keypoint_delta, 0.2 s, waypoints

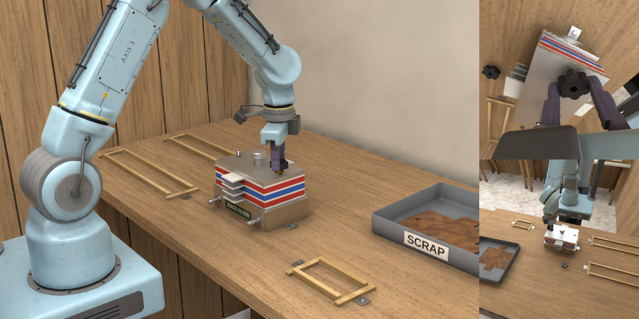R 62 494 1327, 0 100 0, -29 0 -96, 35. Base. Camera 634, -2 35 94, 100 5 0

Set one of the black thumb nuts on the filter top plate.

R508501494501500462503500539 B500500500
